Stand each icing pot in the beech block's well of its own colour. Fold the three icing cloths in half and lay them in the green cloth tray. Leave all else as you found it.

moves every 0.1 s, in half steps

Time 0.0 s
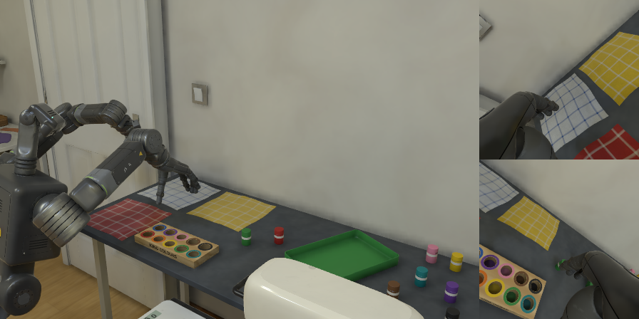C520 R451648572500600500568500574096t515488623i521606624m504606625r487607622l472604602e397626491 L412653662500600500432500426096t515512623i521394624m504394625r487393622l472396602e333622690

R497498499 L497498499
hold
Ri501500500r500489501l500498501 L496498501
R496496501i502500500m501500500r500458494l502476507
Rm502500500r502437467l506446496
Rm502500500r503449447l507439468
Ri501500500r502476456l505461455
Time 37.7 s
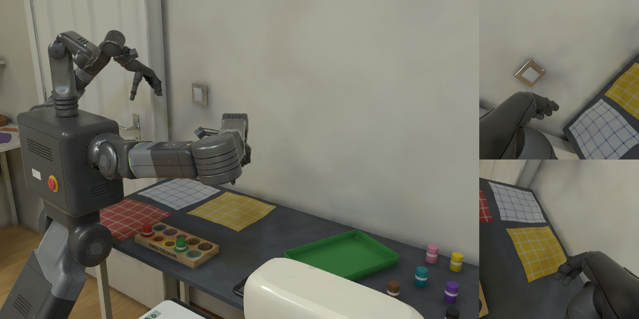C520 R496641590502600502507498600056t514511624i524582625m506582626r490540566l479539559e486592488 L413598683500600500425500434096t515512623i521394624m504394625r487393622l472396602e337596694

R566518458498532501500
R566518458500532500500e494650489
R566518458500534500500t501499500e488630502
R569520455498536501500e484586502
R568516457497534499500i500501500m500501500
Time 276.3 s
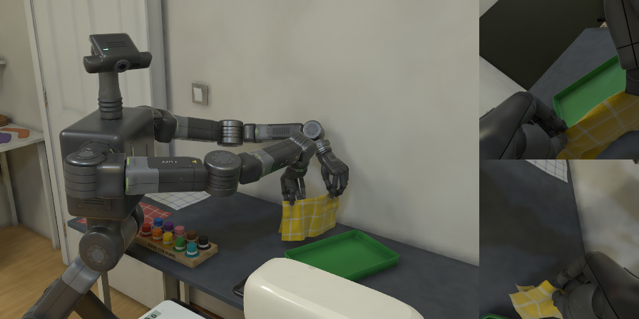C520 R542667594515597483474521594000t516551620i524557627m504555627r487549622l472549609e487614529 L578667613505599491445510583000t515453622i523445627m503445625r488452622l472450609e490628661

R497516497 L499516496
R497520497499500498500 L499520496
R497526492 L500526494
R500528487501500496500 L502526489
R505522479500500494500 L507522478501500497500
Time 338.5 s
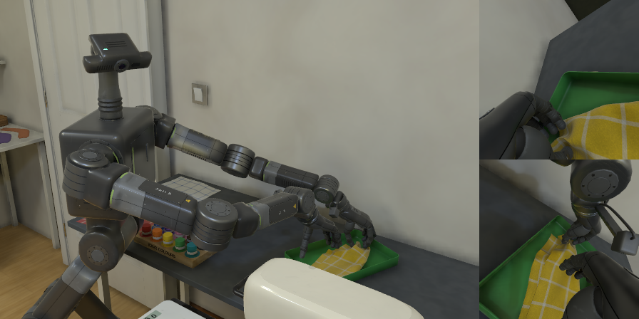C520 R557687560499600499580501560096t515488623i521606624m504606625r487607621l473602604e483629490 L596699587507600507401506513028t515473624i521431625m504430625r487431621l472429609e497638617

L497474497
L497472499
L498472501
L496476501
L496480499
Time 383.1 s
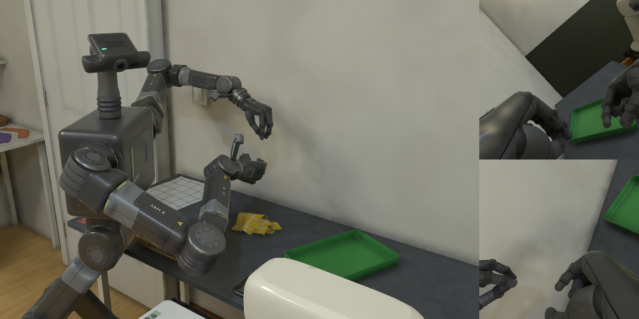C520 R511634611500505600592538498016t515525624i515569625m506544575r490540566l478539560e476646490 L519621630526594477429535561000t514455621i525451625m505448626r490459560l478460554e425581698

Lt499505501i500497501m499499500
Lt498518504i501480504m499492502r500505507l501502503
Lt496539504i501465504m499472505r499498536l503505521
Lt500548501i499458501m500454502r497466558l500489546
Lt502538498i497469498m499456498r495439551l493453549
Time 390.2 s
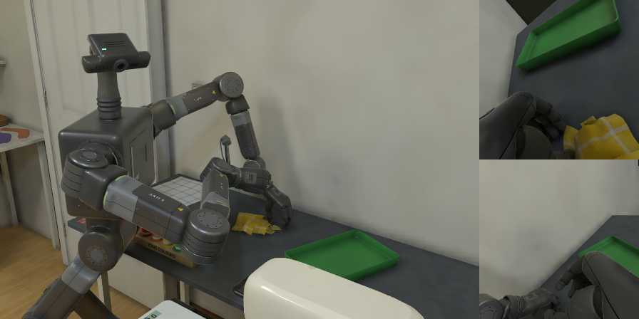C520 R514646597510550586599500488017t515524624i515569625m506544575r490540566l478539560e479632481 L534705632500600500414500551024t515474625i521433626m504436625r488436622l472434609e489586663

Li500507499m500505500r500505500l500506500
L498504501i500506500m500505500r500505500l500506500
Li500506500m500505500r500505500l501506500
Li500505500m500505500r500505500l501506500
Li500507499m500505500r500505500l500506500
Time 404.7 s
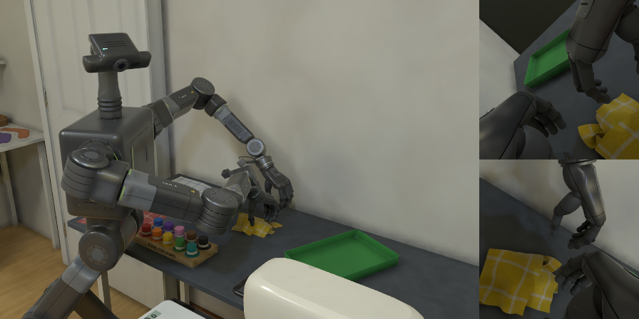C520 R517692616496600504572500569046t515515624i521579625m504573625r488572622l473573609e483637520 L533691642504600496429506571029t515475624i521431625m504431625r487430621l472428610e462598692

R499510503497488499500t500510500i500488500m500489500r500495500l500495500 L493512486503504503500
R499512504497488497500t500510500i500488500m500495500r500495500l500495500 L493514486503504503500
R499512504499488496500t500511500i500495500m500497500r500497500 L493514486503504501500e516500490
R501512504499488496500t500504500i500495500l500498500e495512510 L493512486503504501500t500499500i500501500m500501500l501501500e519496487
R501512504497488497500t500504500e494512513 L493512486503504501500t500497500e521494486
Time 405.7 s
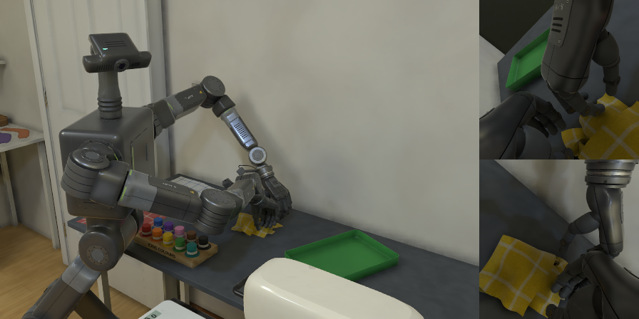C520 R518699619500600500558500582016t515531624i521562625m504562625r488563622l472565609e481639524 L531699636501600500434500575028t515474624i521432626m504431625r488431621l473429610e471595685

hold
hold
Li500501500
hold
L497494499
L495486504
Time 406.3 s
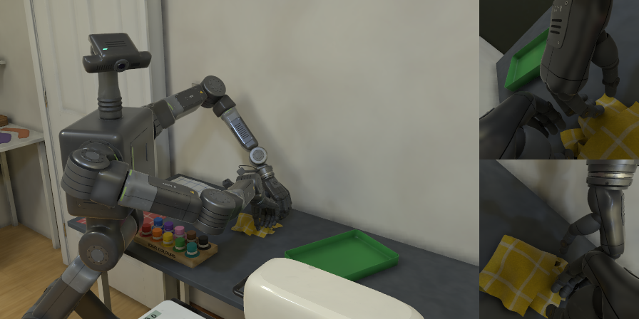C520 R518700619499600500557500582016t515531625i521562625m504563625r488563622l472565609e481639524 L531698636500600500434500575028t515475624i521432625m504431625r488431621l473429610e472595685

L491472512
L488452521
L487436530
L483432531
L485438529
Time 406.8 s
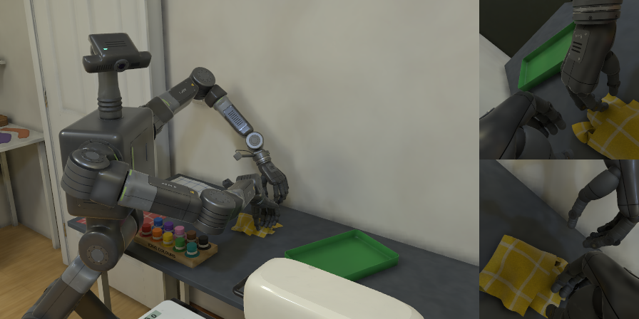C520 R518699619499600500557500582016t515531625i521562625m504563625r488563622l472565609e481639524 L528686642501600500434500575028t515475624i521432625m504431625r488431621l473429610e462588690

L488454521
L494472513
L496486506
L498494501
hold
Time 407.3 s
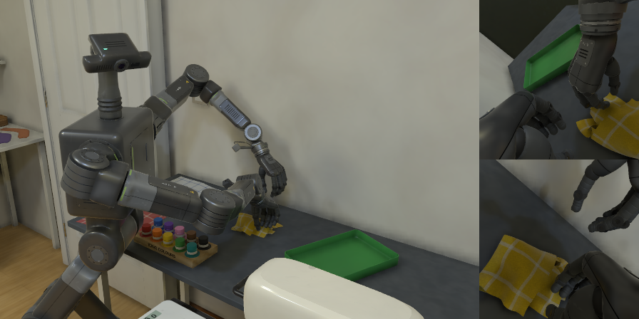C520 R518700619499600500557500582016t515531625i521562625m504563625r488563622l472565609e481639524 L527680646500600500434500575028t515475624i521432625m504431625r488431621l473429610e456585692

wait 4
L499496498
hold
hold
hold
L498496501
L496496506
L494494513500498500500
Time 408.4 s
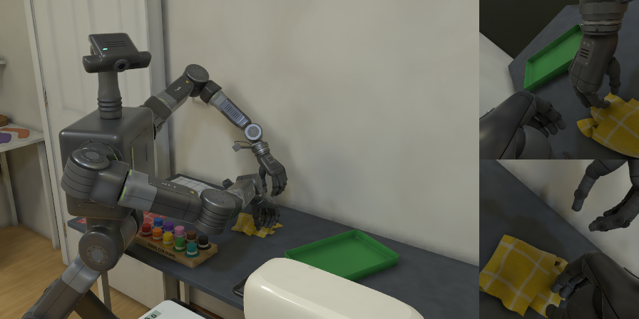C520 R519699619499600500557500582016t515531625i521562625m504563625r488563622l472565609e481639524 L527679647500600500434500575028t515475624i521432625m504431625r488431621l473429610e456586692

L492490520
L490488527499496498500
L486490532499494498500e457526523
L484494533e450540528
L483498529500496500500e450554528
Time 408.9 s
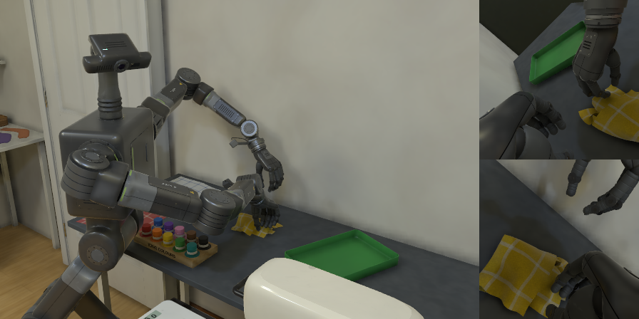C520 R518700619499600500557500582016t515531625i521562625m504563625r488563622l472565609e481639524 L525678654501600499432501573028t515475624i521432625m504431625r488431621l473429610e447591697

L483502523498496501500e453556523
L484510514497496503500e460568518
L489516504e469578513
L495518493499498503500e474582505
Re499504504 L502520480499500503500e489586500
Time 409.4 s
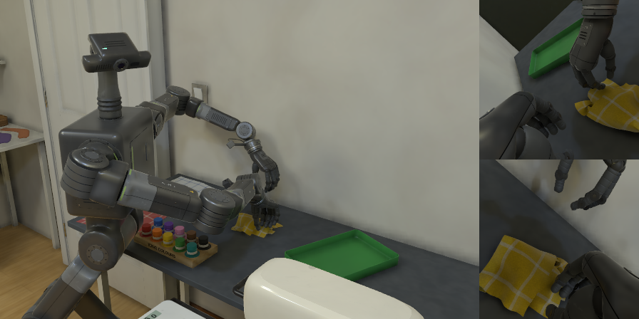C520 R518699619500600500557500582016t515531625i521562626m504563625r488563622l472565609e481639524 L521681658499600497430502571028t515475624i521432625m504431625r488431621l473429610e437609701

L508520468e499586492
L517514458500504500500e514580485
L520514453502506499500e523570481
L523506450502506499500
R499498498 L523500452504504499500
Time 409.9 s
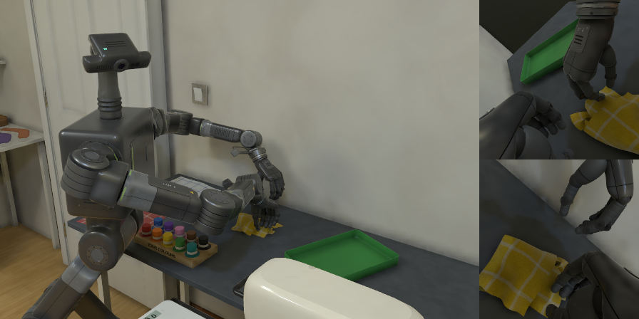C520 R518700619499600500557500582016t515531625i521562626m504563625r488563622l472565609e481639524 L526686647498600497432501573028t515475624i521432625m504431625r488431621l473429610e441629697

L521498457504504499500
L519496464503504497500
L514496474
L507496483
hold
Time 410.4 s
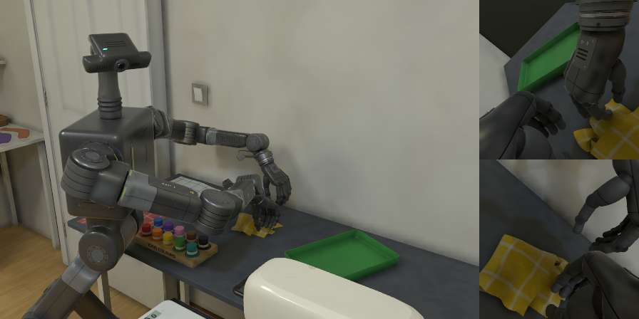C520 R519700619499600500557500582016t515531625i521562626m504563625r488563622l472565609e481639524 L531686639500600500434500575028t515475624i521432625m504431625r488431621l473429610e447637693

L499496496
hold
hold
Rt500501500r500499500 L499500498500502500500
Ri500499500m500501500r500498500l500499500 L499504496
R499502496m500499500r500499500 L499510496
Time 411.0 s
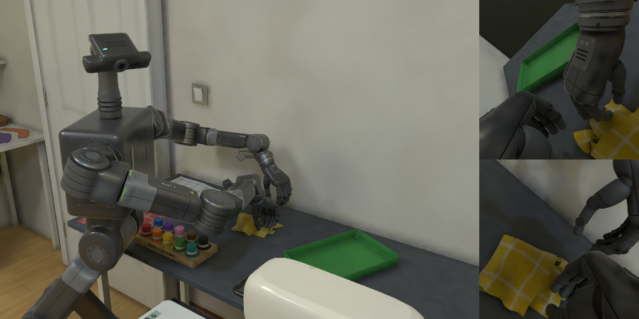C520 R518700619499600500557500582015t515532625i521561626m504563625r488562622l472564609e481639524 L531686639500600500435500576028t515475624i521432625m504431625r488431621l473429610e448638692

R497504497t500502500m500498500r500499500l500498500 L498516494
R497504497t500504499i500498499m500499500r500495500l500495500 L500522494502500499500
R497504499t500502500i500498500m500499500r500498500l500498500 L499526492
R499506496t500503499i500498500r500495500l500496500e493512505 L499528492
R499506496t500507498i500496499m500498500l500497500 L499530492
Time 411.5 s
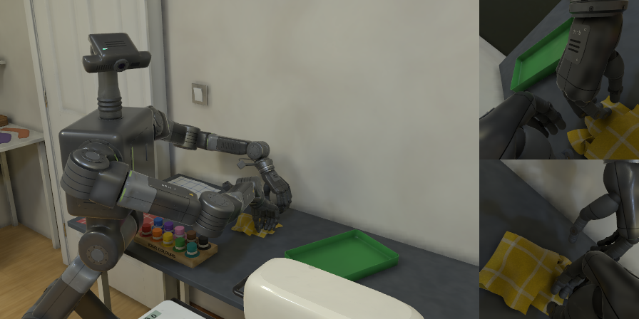C520 R518702618499600500557500582010t516535624i521559625m504561625r488558622l472560609e481641524 L531694637500600500435500576028t515475624i521432625m504431625r488431621l473429610e448641691

R499506496t499500500i501500500m500499500r500499500l501500500 L500530494
R497506497t500504499i500497499r500498500l501498500 L498530494
R497506497t500497501i500500501m500499500r500502500l500501500 L498528494
R497506499t500501500i500499500r500498500l500497500 L499524496
R497504499t501509497i500496498m500497499r500498500 L499520498
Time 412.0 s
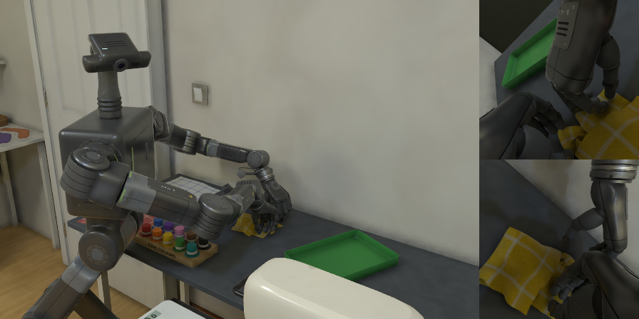C520 R518704618499600500557500582005t515538624i521556625m504559625r488556622l472558609e480642524 L531702636500600500435500576028t515475624i521432625m504431625r488431621l473429610e448645689

R497502499t500499500i501500500m500501500r500499500l501500500 L499516498
Rt500505498i500497499m500499499r500498500l500498500 L499510498
R499500496t501510496i499494498m500498499 L499504498
Rt502515494i499492497m500496499 L497500499
hold
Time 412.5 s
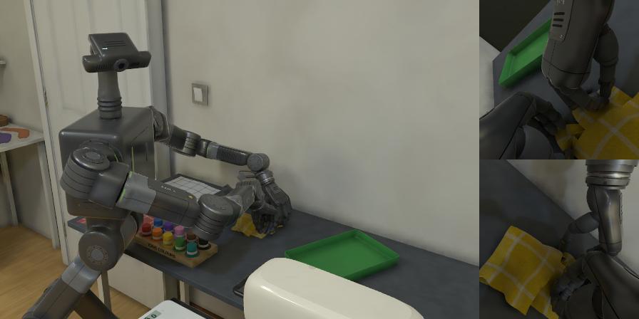C520 R518704618499600500557500582000t515545621i521554624m504556623r488554622l472555609e480643524 L531704636500600500435500576028t515475624i521432625m504431625r488431621l473429610e448646688

Rt500492504i500503502m500502502r500504500l500504500
Rt500495502i500501500m500503501r500500499l500501500
Rt500492503i500503501m500501501r500503500l500504500
Ri500503501
R500500500i500504502 L499500498
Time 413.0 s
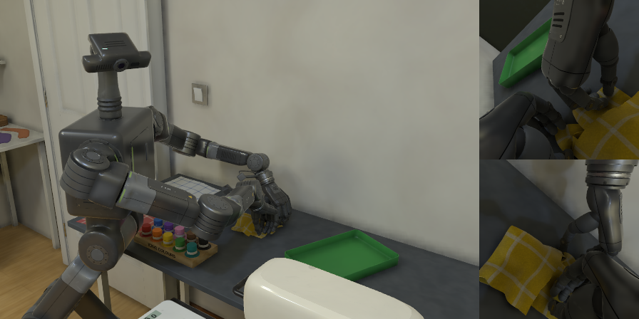C520 R518704618499600500557500582004t515537624i521556625m504557625r488557622l472559609e480643524 L531704636500600500435500576028t515475624i521432625m504431625r488431621l473429610e448646688

R498502501 L499504498
R497502499i501503501 L499506498
R497504499i501504501m500501501 L497506499
L497506499i500499500
R497504499i501505501 L497508499
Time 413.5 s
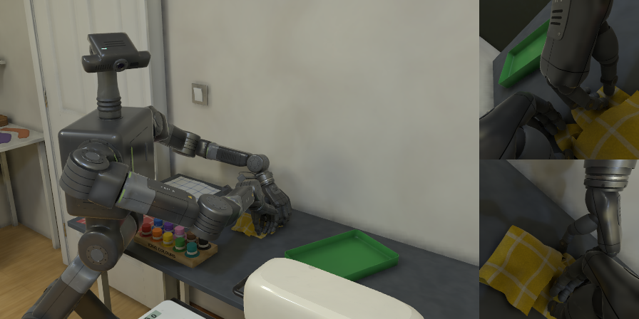C520 R518705618500600500557500582004t515537624i521555625m504556625r488557622l472560609e479643524 L531705636501600500435500576028t515475624i521433625m504432625r488431621l473429610e448647688

Rm499501501
R499506498500500500500 Li500498501m500500501
Ri500505501m499502501
Li500497501
Ri500506502m500503501
Lt500501500i500498500m500501500
Lt500496500i500504500m500505500r500504500l500504500
Rm500503502
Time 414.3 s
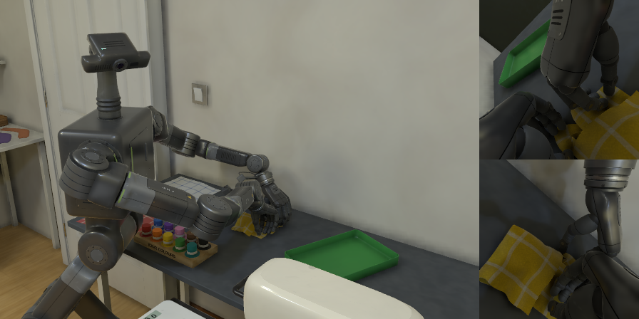C520 R518705618500600500557500582004t515537624i521556625m504556625r488557622l472560609e479643524 L531705636501600500435501576028t515475624i521433625m504432625r488431621l473429610e448647687

Ri501506502 Lm500505500r500505500l500505500
Lt500497500i500505500m500506499r500505500l500505500
Lt500497501i500505500m500506500l500506500
Ri500507502m500503502 L494510502i500504500m500506500r500505500l500506500
Lt500496500i500501499m500505500r500505500l500506500
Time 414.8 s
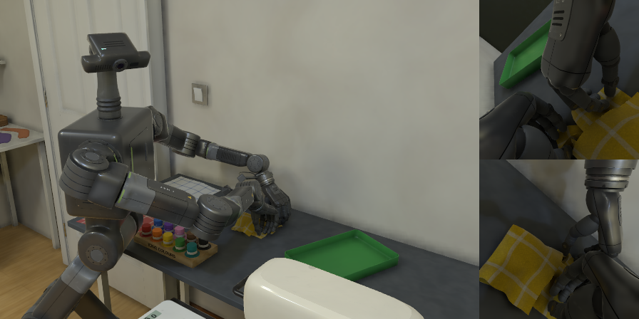C520 R518705618500600501557499582004t515537624i521556625m504556625r488557622l472560609e479643524 L532705636501600499434501576017t515469625i521436626m504440626r488439621l473439610e448647687

Rm500504502 L494510502t500494499m500506499r500505500l500506500
Lt500494499m500506499r500505500l500506500
R499504498i501507502 L496508501t500494500i500501500m500505500r500505500l500506500
Li500501500m500505500r500505500l500506499
Lt500496500m500505500r500505500l500505499
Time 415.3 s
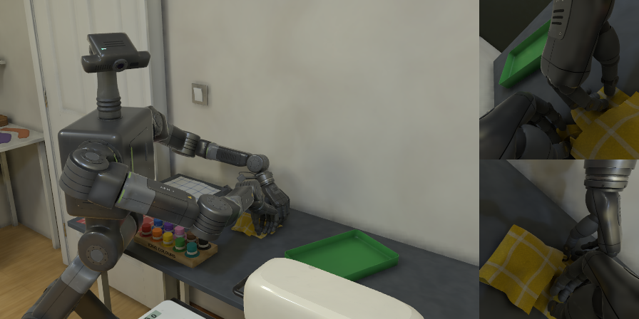C520 R518705618500600500557500582005t515537624i521557625m504557625r488557622l472560609e479643524 L532705636501600499434501576008t515464625i521434626m504447626r487447622l472448610e448647687

Rm500504501 Lt500494500m500506500r500505500
R500506500 Lt500493499m501501499r500505500
Lt500492499
Lt500490497i500504499m501505498r500497500l500496500
Rm500504502 Lt501478491i500511497m501510497
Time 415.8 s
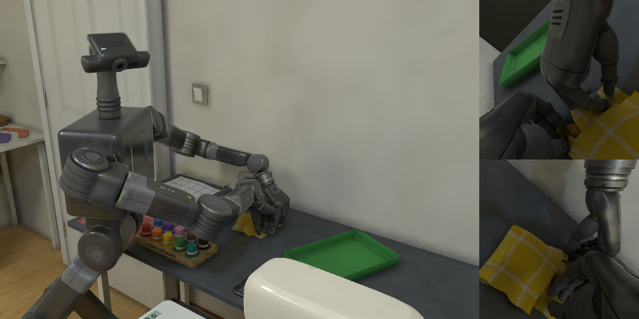C520 R518705618500600500557500582005t515537624i521557625m504557625r488557622l472560609e479643524 L531705636501600500435501576004t516459625i521435626m504446626r487452622l472450609e448647688

Lt503468483i499518494m501513495
Lt504466481i499515494m501513494
R499504498i501507502
L496508499
Ri500507502
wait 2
R500506500
Rm500503502 L496510499
hold
R499504498 L496508499
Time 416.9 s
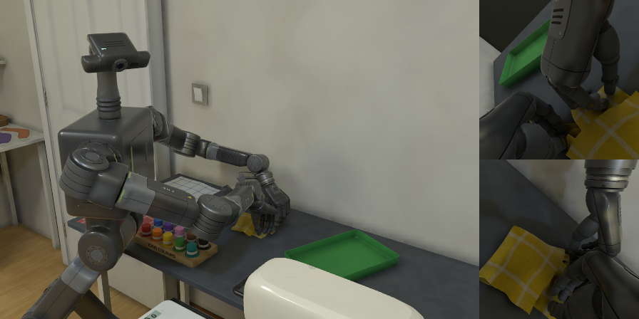C520 R518705618500600500557500582005t515537624i521557626m504557625r488557622l472560609e479643524 L532705636501600500435501576000t516456624i520441624m505447626r487448622l472447609e448647687

Ri501508501
R499506498
hold
Ri501505501m499503501 L496510499
hold
Ri501504502
hold
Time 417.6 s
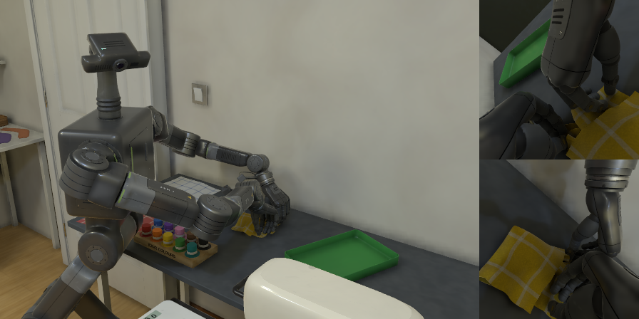C520 R518705618500600500557499582006t515537624i521559625m504557625r488557622l472560609e479643524 L532705636501600500435501576000t516456624i520441624m505447626r487448622l472447609e448647687

Ri500503502
Rm500503501
Ri500503501 L496506499
R499506498 L496502501
L499494503
Rm500502501 L502484506
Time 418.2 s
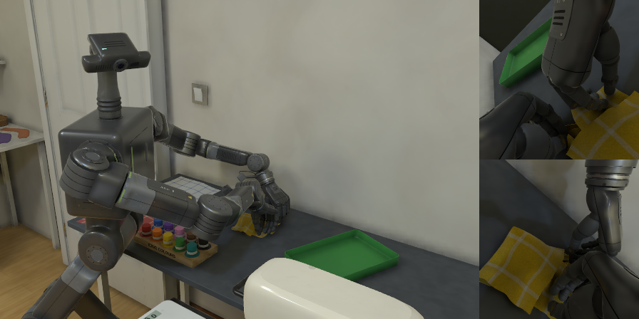C520 R518704618500600501557499582006t515537624i521557626m504558625r488557622l472560609e479643524 L532704637500600500435500576000t516455623i520441624m505448626r487448622l472447609e448647688

Ri501503500 L505474507499498503500
L505470509498494501500t504470483m500512494
L505472513500490500500
Ri500503501m500502501 L503478516500488500500
L502482518500486500500
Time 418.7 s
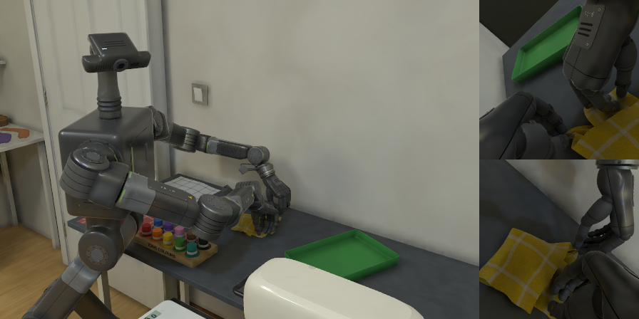C520 R518705618500600501557499582006t515537624i521558625m504557625r488557622l472560609e479643524 L533698640499600499429500570000t516455623i520441624m507449626r487448622l472447609e447643690

L500484519500484500500
Ri500502501 L500484517500484500500
L500484517500486500500
L498486518502484499500
Rm500501502 L496486518503484501500
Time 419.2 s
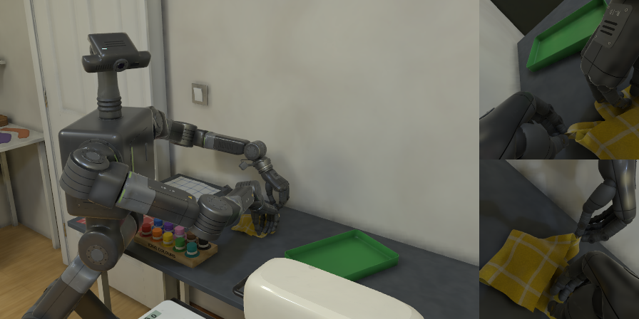C520 R518705618500600501557499582006t515537624i521557626m504557625r488557622l472560609e479643524 L533694646499600500419500559000t516455623i521441624m507449626r487448622l472447609e445639693

L491488518500484500500
L490490519500484500500
L487492517500484500500
L487490517500484500500
Rm500502501 L486492515500486500500
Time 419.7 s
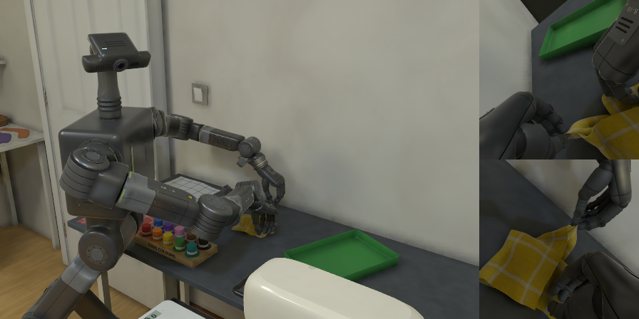C520 R518704618500600501557499582005t515537624i521557626m504557626r488557622l472560609e479643524 L530692651500600500412500547000t516454623i521441624m507449626r487448622l472447609e441632696

L488492515500486500500
L491492512500488500500
Ri500502500 L493494511501490502500
Rm501502500 L494496506501494502500
L497496503500496500500
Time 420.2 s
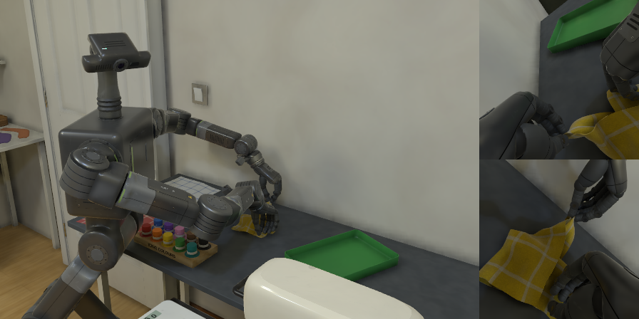C520 R518705618500600501557499582005t515537624i521558625m504557625r488557622l472560609e479643524 L528691654499600500408499539000t516454623i521441624m507450626r487448622l472447609e438627699

Ri500501501 L498496501
Rm500503501
hold
Rm499502501
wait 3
L502500499
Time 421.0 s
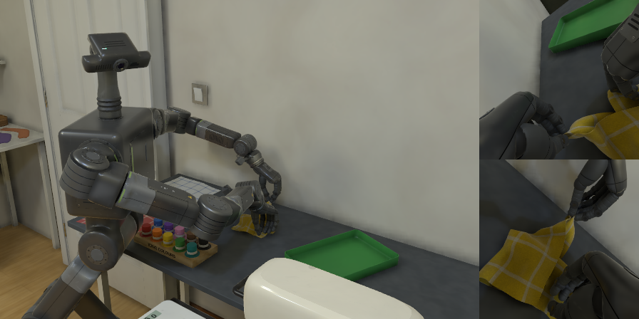C520 R518705618500600501557499582006t515537624i521557626m504558625r488557622l472560609e479643524 L528691654499600499408500538000t516454623i521441624m507450626r487448622l472447609e438626699

hold
hold
hold
Ri501501500 L497494499500498500500
L494490502
Rm500501502 L493484505502496499500
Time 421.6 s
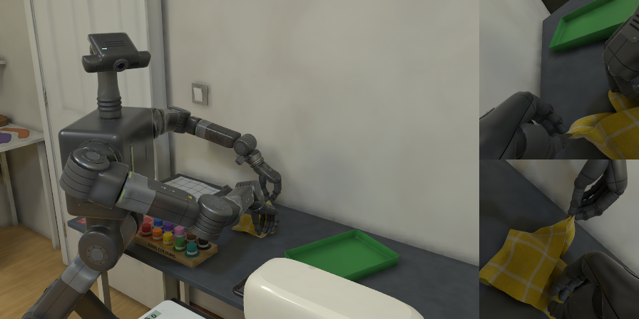C520 R518705618500600501557499582005t515537624i521557625m504558625r488557622l472560609e479643524 L528690655499600499407500537000t516454623i521441624m507450626r487448622l472447609e438625699

L490478508502494499500
Ri500502500 L488470508500494500500
L487466511500494500500
L485464512500492500500
L483464512500492500500
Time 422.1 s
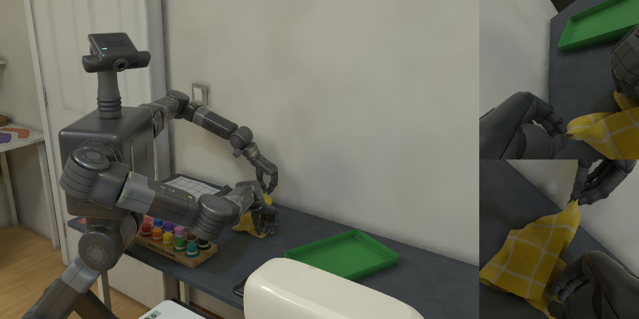C520 R518704618500600501557499582005t515537624i521557625m504557626r488557622l472560609e479643524 L524683658500600500405500532000t516454623i521441624m507450626r487448622l472447609e437607701

Rm499502501 L482464510500492500500
Ri499501501 L481464511500492500500
L476468510500490500500
Rm500502501 L472470512500490500500
L470472512500490500500
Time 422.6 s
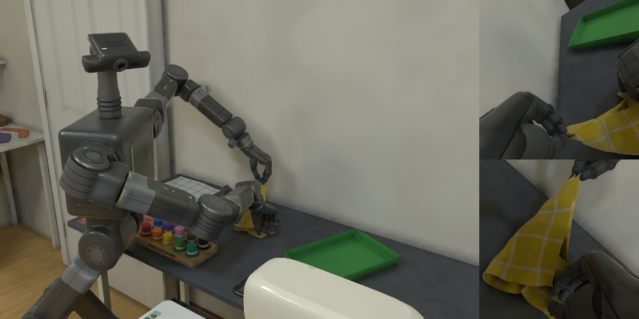C520 R518704618500600501557499582005t515537624i520557626m503557626r488557622l472560609e479643524 L518674661500600500403500524000t516454623i521441624m507450626r487448622l472447609e436585699

L468474511501490502500
L469476509501490502500
Ri501500500 L473476507500490500500
L479480507500492500500
L483484506502494499500
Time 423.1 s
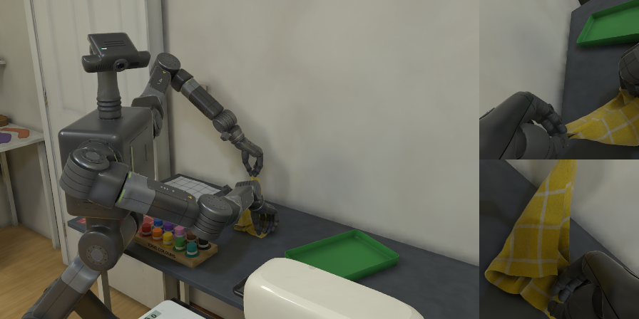C520 R518704618500600501557499582005t515537624i521557625m504557626r488557622l472560609e479643524 L511669664500600500401500516000t516454623i521441624m507450626r487448622l472447609e429575696

L489488504503496501500
Rm501501500 L492494501501498502500
L497496499
L499498496
hold
